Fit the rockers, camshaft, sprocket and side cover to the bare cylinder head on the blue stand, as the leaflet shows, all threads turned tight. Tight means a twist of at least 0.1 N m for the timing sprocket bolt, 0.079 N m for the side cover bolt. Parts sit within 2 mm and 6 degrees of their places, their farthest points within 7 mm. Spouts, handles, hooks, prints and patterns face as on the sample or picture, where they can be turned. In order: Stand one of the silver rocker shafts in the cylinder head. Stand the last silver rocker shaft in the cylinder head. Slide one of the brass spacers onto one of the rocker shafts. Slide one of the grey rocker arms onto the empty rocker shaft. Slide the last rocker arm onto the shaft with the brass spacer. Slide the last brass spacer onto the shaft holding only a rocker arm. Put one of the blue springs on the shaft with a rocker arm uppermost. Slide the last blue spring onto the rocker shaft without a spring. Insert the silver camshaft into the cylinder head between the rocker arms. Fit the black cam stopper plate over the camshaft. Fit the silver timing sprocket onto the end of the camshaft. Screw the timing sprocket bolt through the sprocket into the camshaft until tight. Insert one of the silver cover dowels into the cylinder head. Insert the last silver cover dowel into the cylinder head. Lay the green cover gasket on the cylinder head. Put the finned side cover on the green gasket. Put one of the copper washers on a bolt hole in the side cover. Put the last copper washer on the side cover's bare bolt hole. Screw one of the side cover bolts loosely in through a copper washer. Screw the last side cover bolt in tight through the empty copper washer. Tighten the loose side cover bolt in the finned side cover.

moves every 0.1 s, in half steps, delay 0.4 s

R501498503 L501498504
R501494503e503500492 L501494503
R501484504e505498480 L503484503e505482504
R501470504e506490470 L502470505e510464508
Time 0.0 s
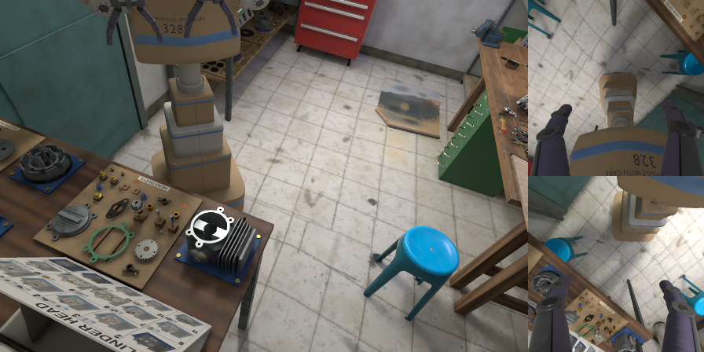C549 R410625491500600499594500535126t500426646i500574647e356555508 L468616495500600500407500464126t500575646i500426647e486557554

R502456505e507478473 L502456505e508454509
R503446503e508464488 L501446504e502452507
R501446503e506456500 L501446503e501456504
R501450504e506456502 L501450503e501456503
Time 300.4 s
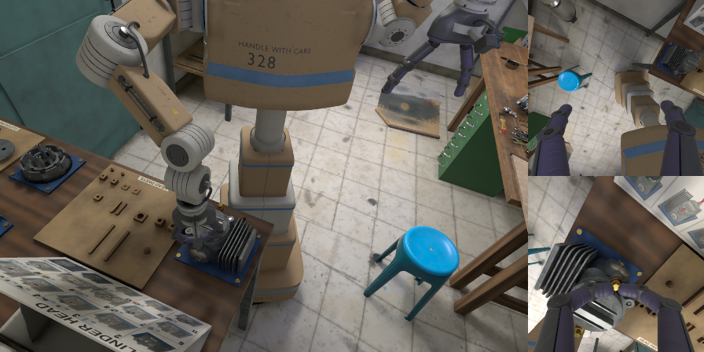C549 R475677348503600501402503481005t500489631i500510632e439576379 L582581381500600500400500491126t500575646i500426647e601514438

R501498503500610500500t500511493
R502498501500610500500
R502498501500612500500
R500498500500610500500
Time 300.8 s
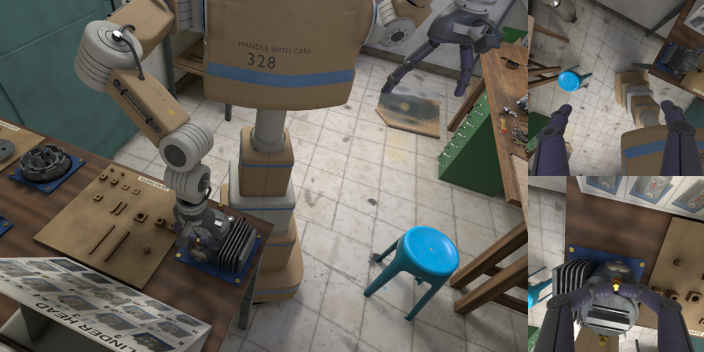C549 R475677348504600500405504531004t500489630i500510631e437579379 L582581381500600500400500491126t500575646i500426647e601514438

R500498500500608500500
R499498502500610500500e507508498
R500498500500610500500e514494496
R500498500500610500500e516490497
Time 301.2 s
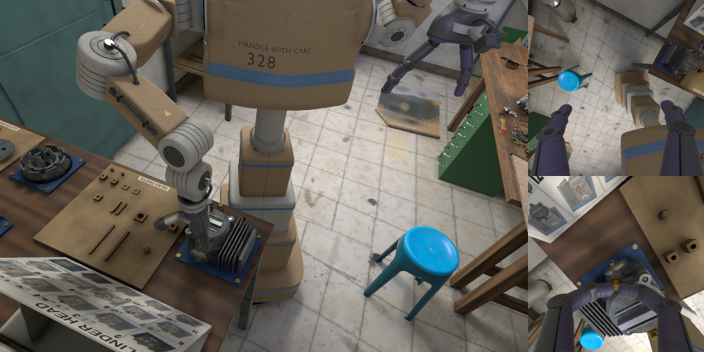C549 R475677348503600497457504590004t500490630i500511631e435584380 L582581381500600500400500491126t500575646i500426647e601514438

R500498500500612500500e516496497
R500498500500610500500e516498497
R500498500500610500500e516500497
R500498500500610500500e516496497
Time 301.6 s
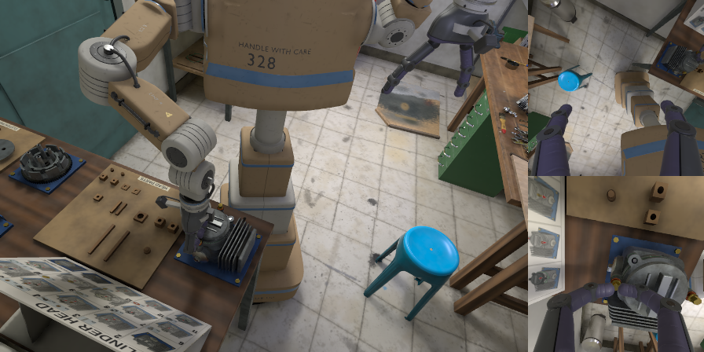C549 R475677349500600496534504594004t500490630i500510631e435585380 L582581381500600500400500491126t500575646i500426647e600515438

R500498500500612500500e516496497
R499498502500610500500e514496496
R499498502500610500500e511498498
R499498502500610500500e509500499
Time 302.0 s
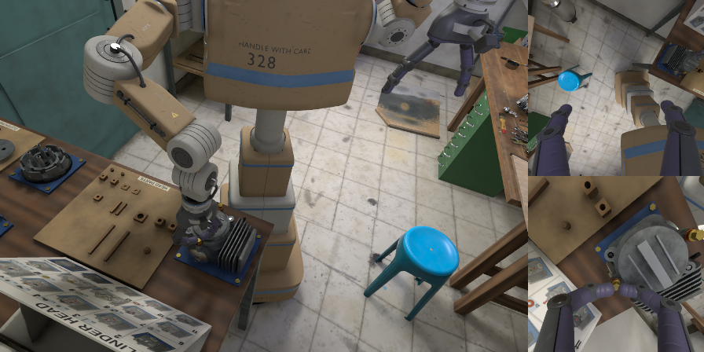C549 R475677349498600497591503541004t500490630i500510631e438584379 L582581381500600500400500491126t500575646i500426647e601515438

R499498502500612500500e507504498
R499498502500610500500e507502498
R499498502500612500500e505502498
R499498502500608500500
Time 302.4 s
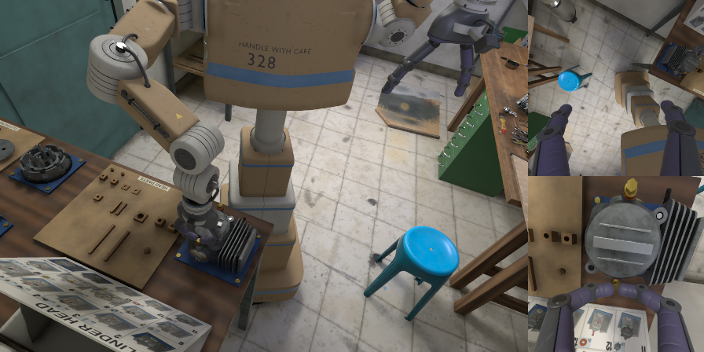C549 R475677349497600500593503462004t500490630i500510631e440583379 L582581381500600500400500491126t500575646i500426647e601515438

R499498502500610500500
R499498502500604500500
R499498502500566500500
hold
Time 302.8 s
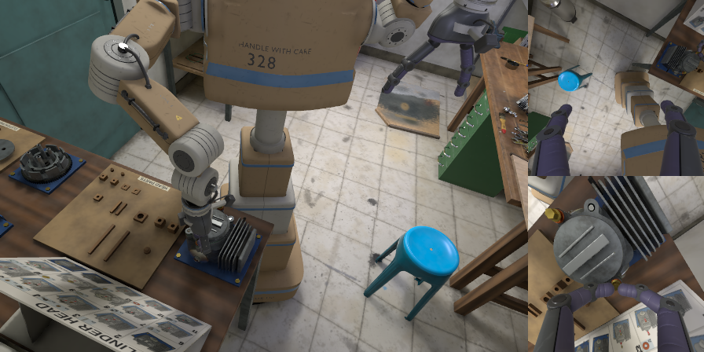C549 R475677349498600502537503407004t500490630i500510631e440584379 L582580381500600500400500491126t500575646i500426647e601515438

hold
hold
Rt500506496i500490494
Rt500499500i500499500
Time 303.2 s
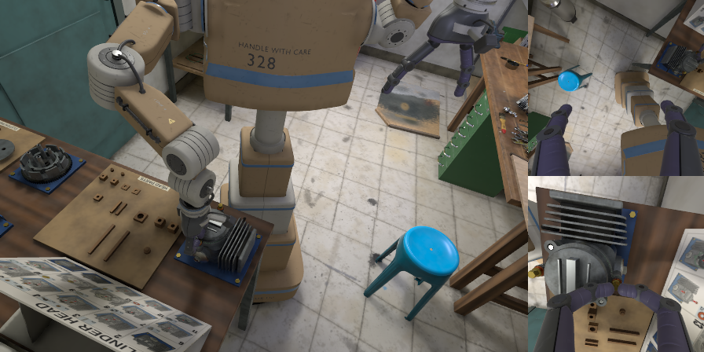C549 R475677349500600503471503404004t500489630i500510631e439587379 L582581381500600500400500491126t500575646i500426647e600515438

R499498504501500498500t500498500i500502500
Rt500496500i500505500
R499498504501498496500
R501496503501492496500
R501496503501456496500e509488499
R499498504499416496500i500500499
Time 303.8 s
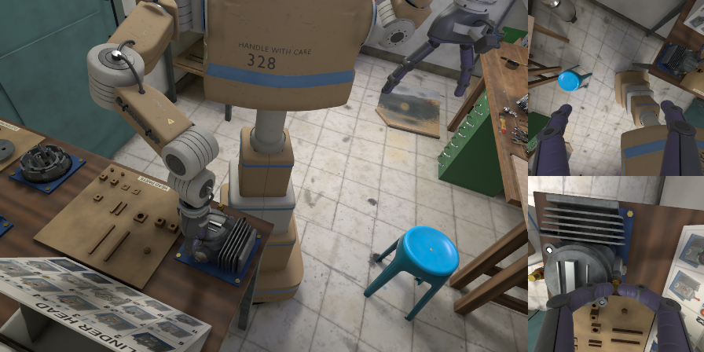C549 R475677348500600503469503405005t500489630i500510631e438588379 L582581381500600500400500491126t500575646i500426647e600515438

R499498504498394495500
R499496502498392495500
R499496502498392495500e513478498
R499496502498390493500
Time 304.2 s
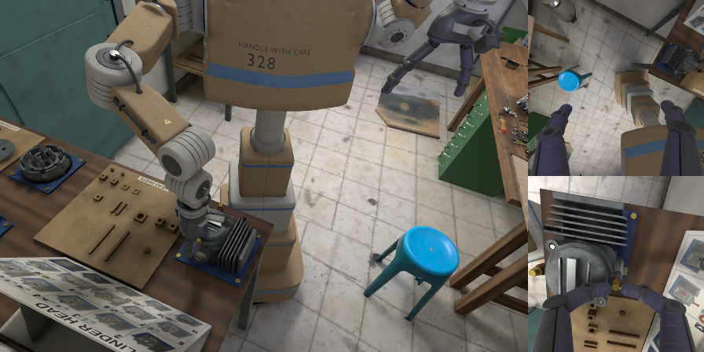C549 R475677349502600505482505402013t500485630i500515631e438587379 L582581381500600500400500491126t500575646i500426647e600515438

R499498504498392493500
R499498504498390495500
R501496503496390494500e515476499
R501496503496390494500e515486501
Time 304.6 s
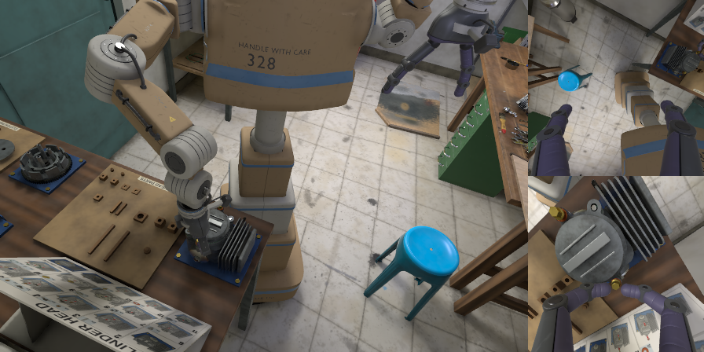C549 R475677348502600505557503418013t500485630i500514631e439583379 L582581381500600500400500491126t500575646i500426647e600515438

R499496502498390495500e507496498
R499498502498388495500
R499498502498390493500e504504499
R501498503498390493500e501508498
